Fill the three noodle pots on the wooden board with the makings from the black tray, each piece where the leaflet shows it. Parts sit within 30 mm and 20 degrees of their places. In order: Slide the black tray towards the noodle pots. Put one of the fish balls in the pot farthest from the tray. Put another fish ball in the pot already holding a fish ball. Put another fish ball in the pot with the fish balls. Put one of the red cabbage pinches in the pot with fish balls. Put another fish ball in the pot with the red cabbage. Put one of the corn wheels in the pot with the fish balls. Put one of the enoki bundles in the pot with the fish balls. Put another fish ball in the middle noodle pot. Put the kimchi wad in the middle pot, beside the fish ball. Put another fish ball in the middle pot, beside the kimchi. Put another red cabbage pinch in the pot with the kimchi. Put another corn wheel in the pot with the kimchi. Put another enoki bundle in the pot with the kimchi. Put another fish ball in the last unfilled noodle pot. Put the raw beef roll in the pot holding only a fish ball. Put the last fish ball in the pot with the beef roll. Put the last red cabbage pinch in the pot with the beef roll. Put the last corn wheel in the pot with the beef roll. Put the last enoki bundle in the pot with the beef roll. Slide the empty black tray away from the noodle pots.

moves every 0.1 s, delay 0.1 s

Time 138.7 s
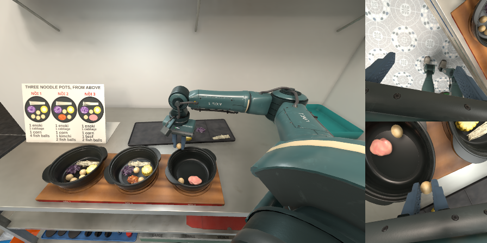C535 R498609353499600501403499525021e572551338 L374577285500600499580501560110e374531210 E462535

R524523468499483499500
R518529476499487499500
R511532486500492500500
R505529494
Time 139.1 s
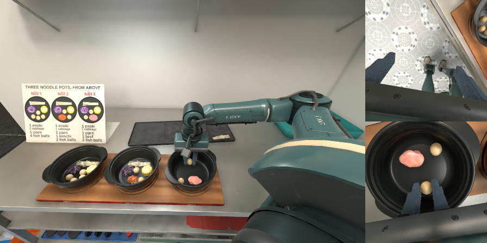C535 R507617340499600500400499501021e582552333 L374577285500600499580501560110e374531210 E462535

R502523498
R500515500
hold
R500502500
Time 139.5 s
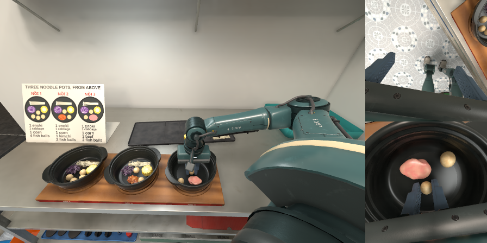C535 R509627338499600500400499498021e582555332 L374577285500600499580501560110e374531210 E462535

hold
hold
R500502500500500499532
hold
hold
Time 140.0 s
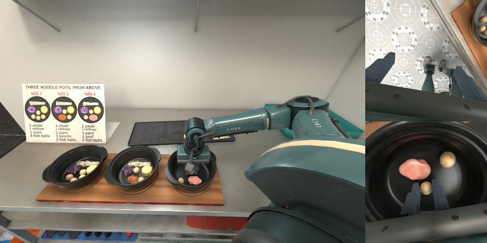C535 R509627338499600501400499498027e582555333 L374577285500600499580501560110e374531210 E462535

hold
hold
hold
R501490501
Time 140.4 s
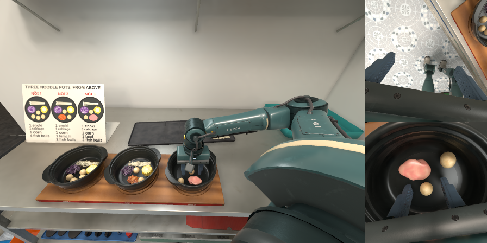C535 R509627338500600501400500498053e582555333 L374577285500600499580501560110e374531210 E462535

R501473503
R503462512500506501500
R506461525499516501500
R509468539499525500500
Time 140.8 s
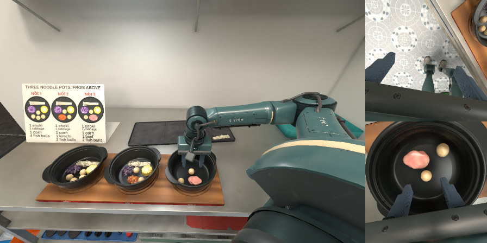C535 R510616342499600501400499504053e584552332 L374577285500600500580501560110e374531210 E462535

R511479549499530500500
R512490554500533500500
R513497555500534500500
R513501556500535500500
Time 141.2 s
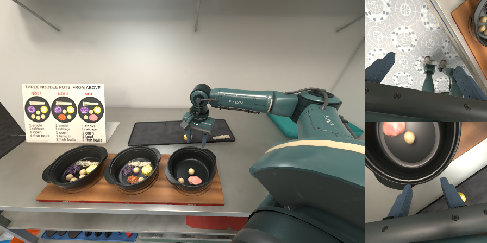C535 R515608363499600500412499548053e584550332 L374577285500600499580501560110e374531210 E462535

R513504557501536500500e484499510
R513505556501535500500
R513505557501535500500
R513508557501534500500
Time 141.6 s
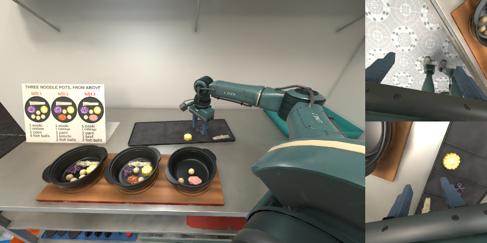C535 R520610386500600500448500585053e578550336 L374577285500600500580501560110e374531210 E462535

R513511556501532500500
R511517548501527500500
R508524536501520500500
R505522522501512499500
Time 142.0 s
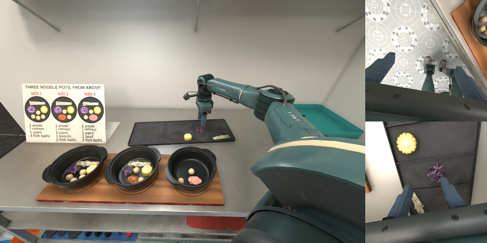C535 R526615407499600500489500599053e564553341 L374577285500600499580501560110e374531210 E462535

R502512509
R500504502
hold
hold
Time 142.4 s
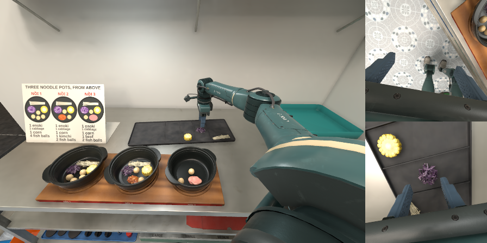C535 R526620411500600500496500600053e557555343 L374577285500600499580501560110e374531210 E462535

R500512503
R499522504500499500500
R498526503
R499524502
